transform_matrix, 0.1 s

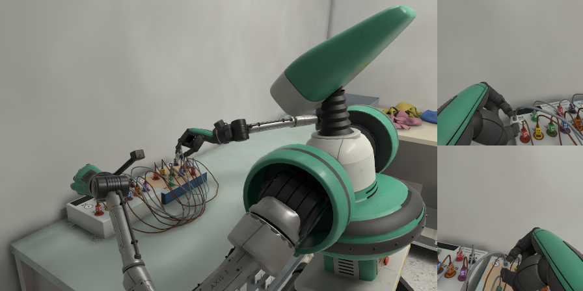R 612 -111 973, 44 50 -75, 89 -13 43, 1, tips 16 36 123, 16 59 125, 7 45 63, -10 44 56, -22 42 50. L 609 224 975, 43 -51 -74, -89 -14 -42, 2, tips 15 -35 124, 16 -58 125, 6 -45 62, -10 -43 56, -22 -42 51. Base. Camera -154 761 1419, 54 -77 -34, -82 -58 2
right matrix: -0.116 0.893 0.435 0.612 0.854 -0.134 0.502 -0.111 0.507 0.430 -0.747 0.973; gripper: 0.001; thumb: 0.016 0.036 0.123; index: 0.016 0.059 0.125; middle: 0.007 0.045 0.063; ring: -0.010 0.044 0.056; little: -0.022 0.042 0.050
left matrix: -0.112 -0.895 0.432 0.609 -0.848 -0.140 -0.510 0.224 0.517 -0.424 -0.743 0.975; gripper: 0.002; thumb: 0.015 -0.035 0.124; index: 0.016 -0.058 0.125; middle: 0.006 -0.045 0.062; ring: -0.010 -0.043 0.056; little: -0.022 -0.042 0.051
base: 0.000 0.000 0.000

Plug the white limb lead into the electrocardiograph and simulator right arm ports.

right matrix: -0.169 0.850 0.498 0.665 0.805 -0.172 0.567 -0.082 0.568 0.497 -0.656 0.968; gripper: 0.000; thumb: 0.017 0.045 0.120; index: 0.018 0.050 0.121
left matrix: -0.163 -0.856 0.490 0.652 -0.802 -0.174 -0.571 0.207 0.574 -0.486 -0.658 0.970; gripper: 0.000; thumb: 0.017 -0.047 0.120; index: 0.018 -0.047 0.121; ring: -0.010 -0.044 0.055
